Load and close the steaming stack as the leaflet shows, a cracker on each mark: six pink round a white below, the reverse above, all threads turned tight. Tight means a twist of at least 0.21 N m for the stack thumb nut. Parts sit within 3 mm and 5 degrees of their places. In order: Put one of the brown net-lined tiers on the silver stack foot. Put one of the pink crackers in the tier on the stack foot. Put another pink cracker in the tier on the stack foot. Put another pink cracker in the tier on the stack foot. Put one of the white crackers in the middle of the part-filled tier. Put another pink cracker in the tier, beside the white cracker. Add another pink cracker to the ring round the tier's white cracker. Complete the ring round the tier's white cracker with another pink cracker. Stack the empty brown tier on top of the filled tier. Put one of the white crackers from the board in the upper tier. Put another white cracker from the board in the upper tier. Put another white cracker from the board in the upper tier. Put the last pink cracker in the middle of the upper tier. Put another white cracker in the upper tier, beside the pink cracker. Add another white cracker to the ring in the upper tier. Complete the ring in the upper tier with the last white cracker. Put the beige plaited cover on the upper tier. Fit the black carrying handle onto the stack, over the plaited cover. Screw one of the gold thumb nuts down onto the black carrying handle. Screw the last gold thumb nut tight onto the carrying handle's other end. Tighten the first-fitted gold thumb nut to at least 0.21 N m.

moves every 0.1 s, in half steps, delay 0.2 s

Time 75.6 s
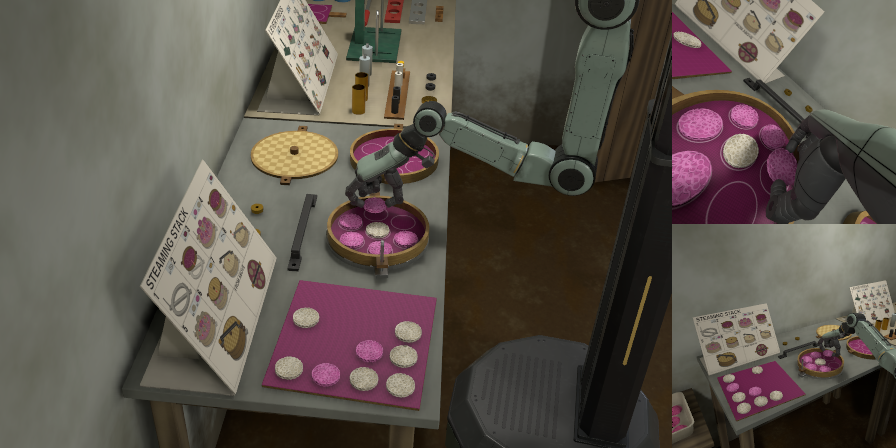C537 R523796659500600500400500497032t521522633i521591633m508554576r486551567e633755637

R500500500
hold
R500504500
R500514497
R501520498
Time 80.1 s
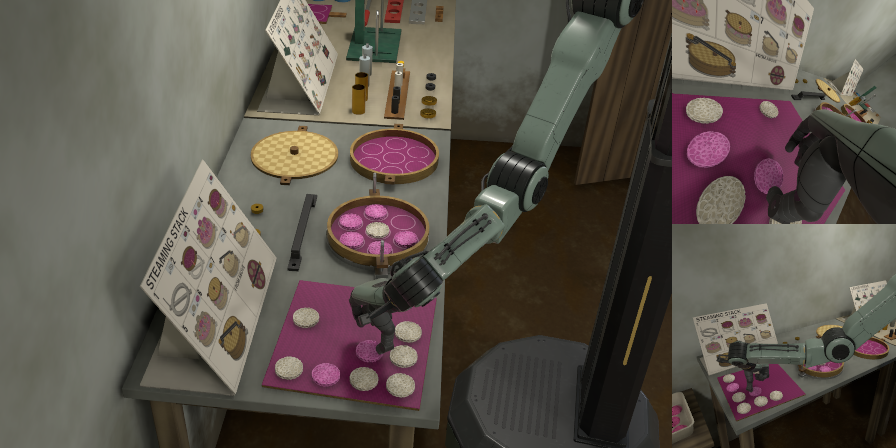C537 R517795542500600501455499589041t519515641i519597642m508552589r487549580e588726583

hold
R500510500
R500524500
R500528500
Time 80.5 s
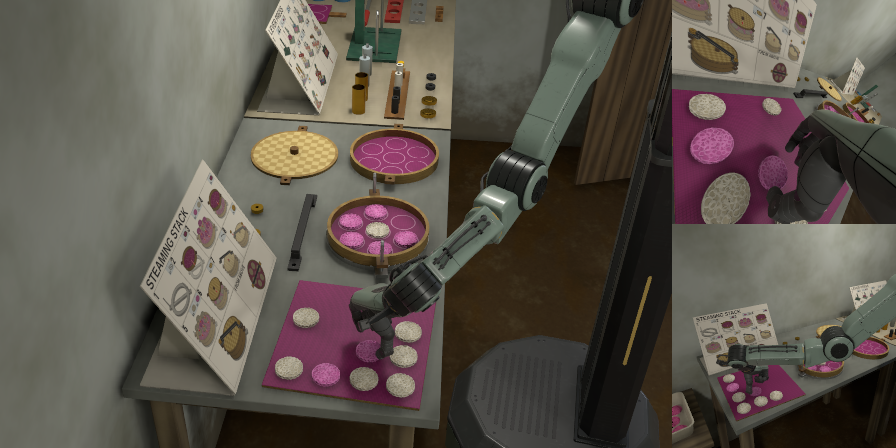C537 R517796542500600500455500589041t519515641i519597642m508552589r487549580e588726583

R500524500t501502497i501498497
R500518500t502505491i502495492
R500514500i502495492
R500514500t501504492i501496492
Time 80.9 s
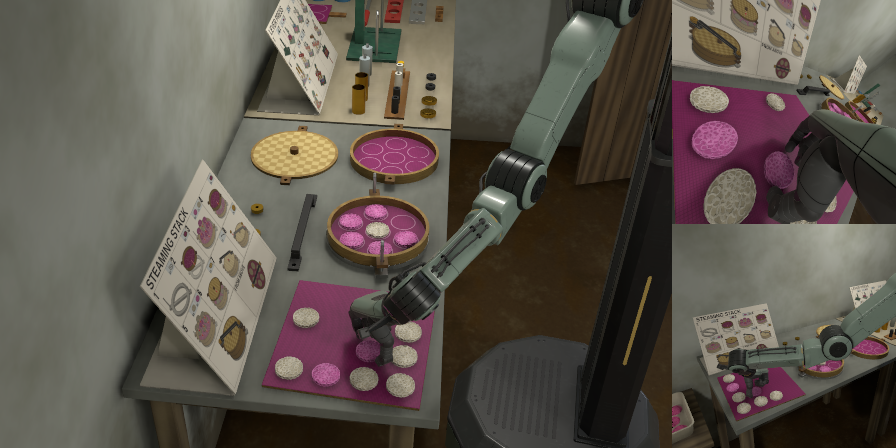C537 R517801542500600500454500589038t519517639i520595640m508552589r487549580e587725582

R500512500t501505495i501496495
Rt500501502i500499501
Rt500502503i500496502m500500498r500500498
Rt499505503i500493502m500500496r500500496
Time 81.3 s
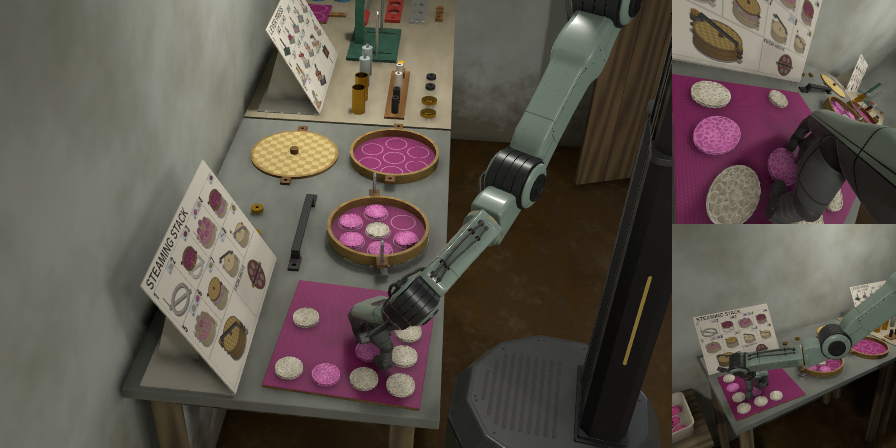C537 R517804542500600500454500589032t521521630i522592631m508552589r487549580e587724581

Rt500505501
Rt500506498i501493498m500500496r500500496
Rm500500496r500500497
R502504501m500500496r500500497
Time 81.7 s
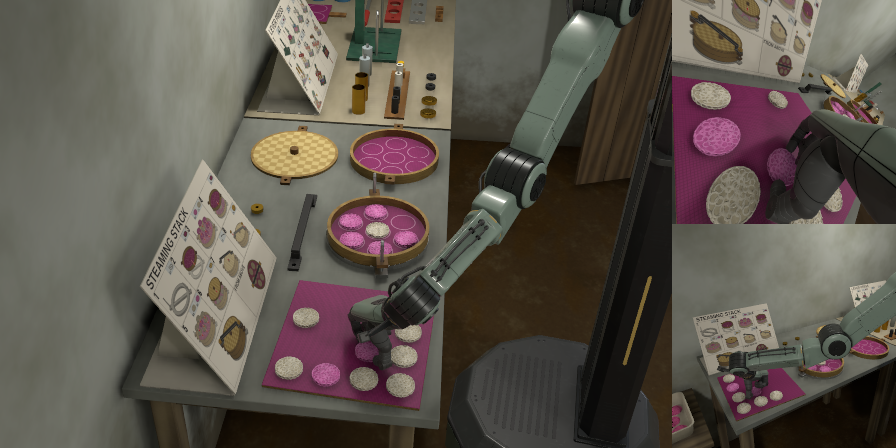C537 R516803542500600500455500589031t521522633i521591634m508553586r487549576e587724581

R502482504500500500500m500500496r500501497
R501458511
R498454532500498500500t501506499m500500496r500501497
R495460553500494500500
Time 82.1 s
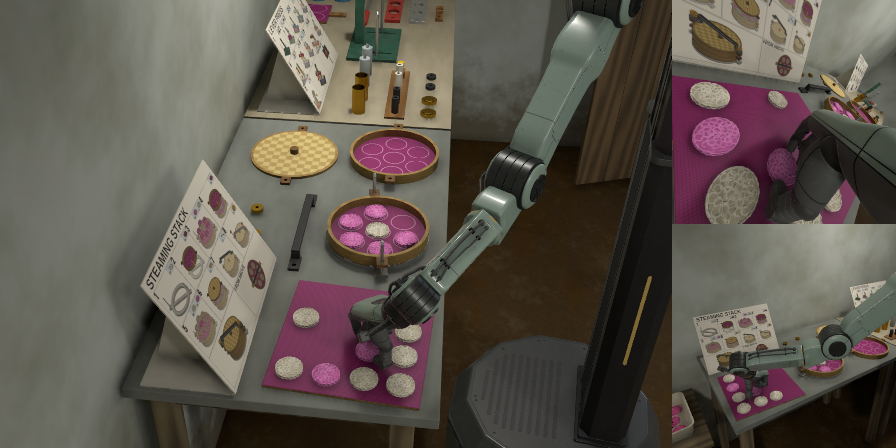C537 R517801543500600500454500589031t521521632i521590633m508553580r487549572e588727583

R495466566500494500500m500501497r500501497
R495468576500494500500
R494468586503492500500
R495466594503492500500
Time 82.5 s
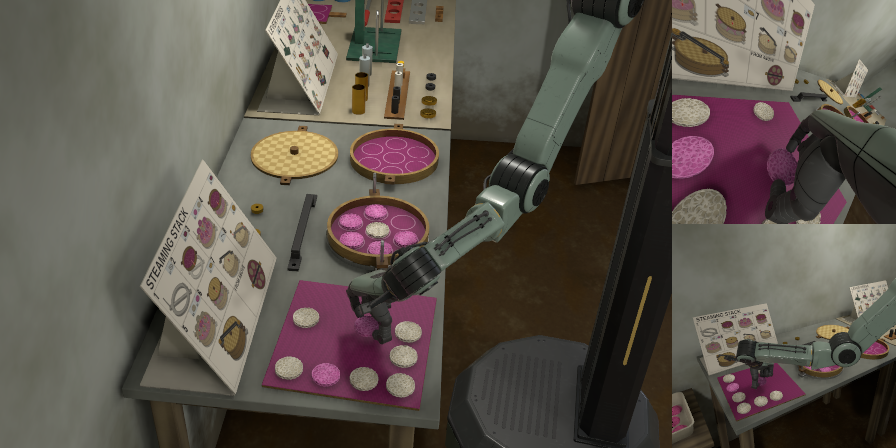C537 R516793552500600499452501587031t521521632i521590633m508553577r487550569e592734592

R499462600500494500500
R503464603500494500500
R508466604503496500500
R511472604503498500500
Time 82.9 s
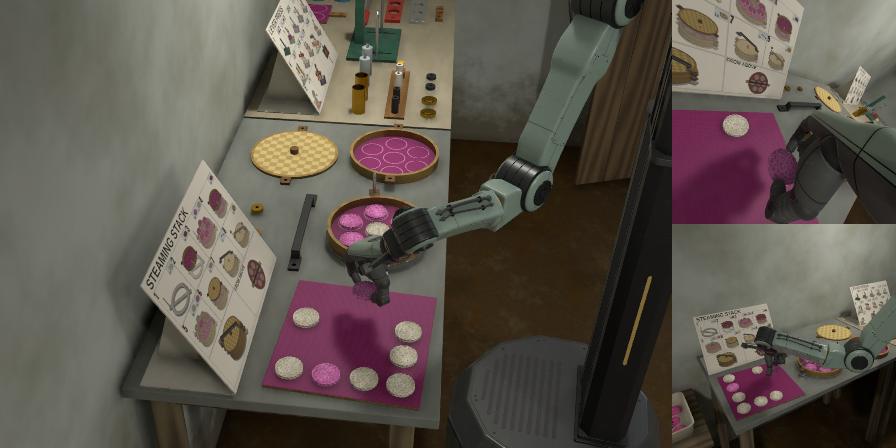C537 R515784575500600499446501584032t521521632i521590633m508554576r486551568e600745609

R515476605
R521484605
R526492604
R530500602
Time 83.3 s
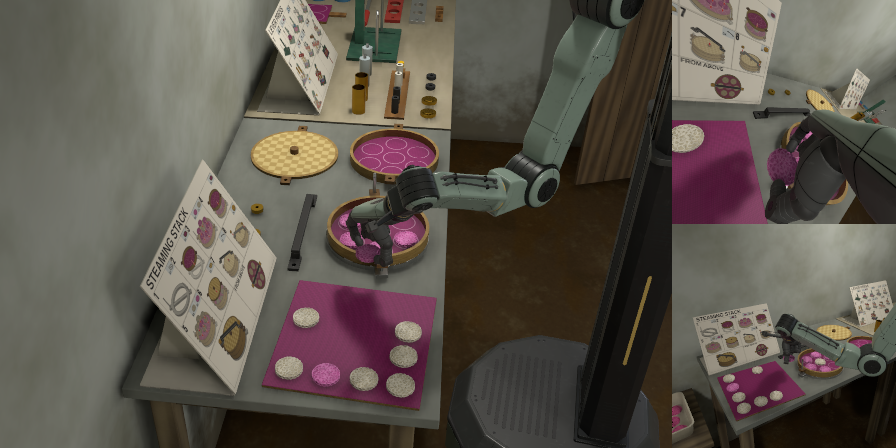C537 R518779594500600499445501583032t521521632i521590633m508554576r486551568e605749618

R534508600
R538516598503502500500
R540524597503504500500
R542530594
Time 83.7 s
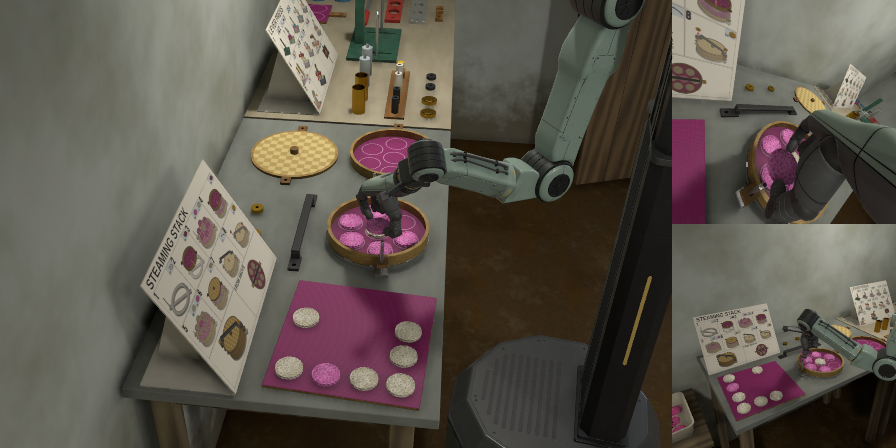C537 R525779620500600499445501583032t521521632i521590633m508554576r486551568e620754632

R543536589502502501500
R544542585502504501500
R541546580
R527548556
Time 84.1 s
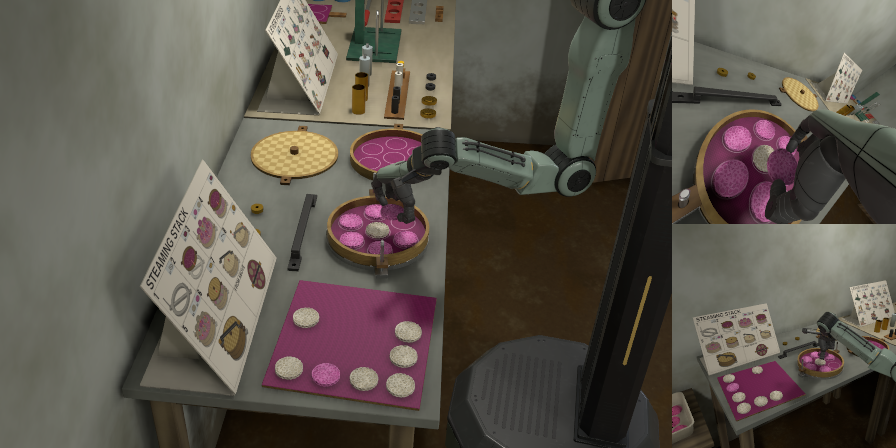C537 R533785638500600499446501584032t521521632i521590633m508554576r486551568e632755637

R514548527
R505532509
hold
hold
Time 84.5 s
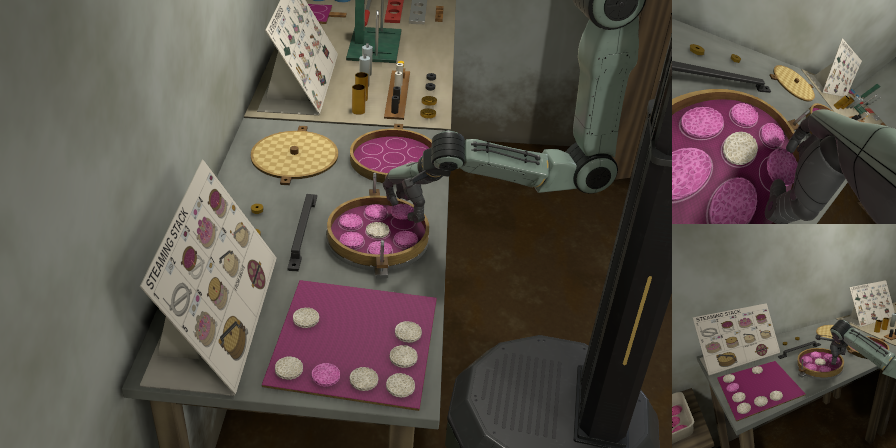C537 R540796650500600499447501585032t521521632i521590633m508554576r486551568e644754639

hold
hold
R498512499
R498522499
